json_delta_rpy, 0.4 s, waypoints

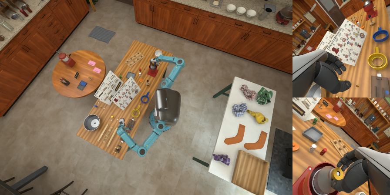R 277 -634 233, -1 0 -100, 93 -36 0, 37, tips 15 21 124, 24 73 125, 6 73 125. L 474 262 336, 0 0 -100, -50 87 0, 28, tips 15 -26 124, 24 -68 125, 6 -68 125. Base. Camera 142 364 1762, 9 -30 -95, -98 -18 -3

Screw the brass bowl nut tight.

{"right": {"position": {"x": 0.0, "y": 1.0, "z": -1.0}, "rotation": {"roll": 0.1, "pitch": -0.1, "yaw": 37.7}, "grip": 0.40, "thumb": {"thumb_x": -0.4, "thumb_y": -0.9, "thumb_z": 0.1}, "index": {"index_x": -1.0, "index_y": 0.7, "index_z": 0.0}, "middle": {"middle_x": 0.0, "middle_y": 1.0, "middle_z": 0.0}}, "left": {"position": {"x": -0.1, "y": -0.4, "z": 0.1}, "rotation": {"roll": 0.1, "pitch": 0.0, "yaw": 0.0}}, "base": {"forward": 0.1, "left": 0.2, "turn_left": 0.0}}
